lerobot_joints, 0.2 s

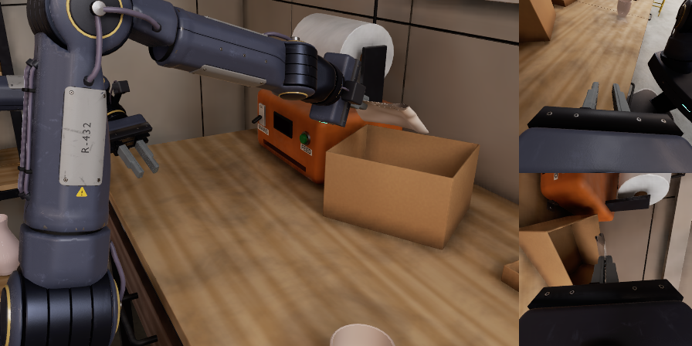R joints -46 26 -84 94 -102 -15 -165, 594 -453 1124, 85 -32 -41, 39 -12 91, 2. L joints 10 59 47 66 0 76 90, 505 -53 977, -38 -76 -53, -89 45 0, 25. Torso joints 444. Camera -334 -585 1383, 87 30 -40, 33 -94 0
{"right_j1.pos": -46.0, "right_j2.pos": 26.0, "right_j3.pos": -83.6, "right_j4.pos": 93.9, "right_j5.pos": -102.0, "right_j6.pos": -15.5, "right_j7.pos": -165.0, "right_grip.pos": 2, "left_j1.pos": 10.3, "left_j2.pos": 59.5, "left_j3.pos": 46.8, "left_j4.pos": 66.3, "left_j5.pos": 0.4, "left_j6.pos": 75.7, "left_j7.pos": 89.8, "left_grip.pos": 23, "t1.pos": 443.7}

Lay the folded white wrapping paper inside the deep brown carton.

{"right_j1.pos": -31.8, "right_j2.pos": 33.2, "right_j3.pos": -82.7, "right_j4.pos": 80.0, "right_j5.pos": -109.5, "right_j6.pos": -33.3, "right_j7.pos": -152.1, "right_grip.pos": 0, "left_j1.pos": 10.3, "left_j2.pos": 59.6, "left_j3.pos": 46.8, "left_j4.pos": 66.3, "left_j5.pos": 0.3, "left_j6.pos": 75.7, "left_j7.pos": 89.7, "left_grip.pos": 23, "t1.pos": 444.4}
